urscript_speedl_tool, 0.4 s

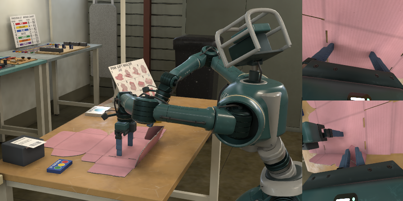R 2 577 1802, -38 90 -24, 17 32 93, 17. L -101 645 1692, -1 100 0, 32 0 95, 110. Base. Camera 660, 0 25 97, 100 -1 0

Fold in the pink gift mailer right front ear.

speedl(in_tool([-0.003, -0.010, 0.001, 0.04, 0.01, 0.01]), a=5) # right
rq_move(216) # right
speedl(in_tool([0.000, 0.000, 0.000, 0.00, 0.00, 0.00]), a=5) # left
rq_move(0) # left
set_base([0.000, 0.000, 0.000])
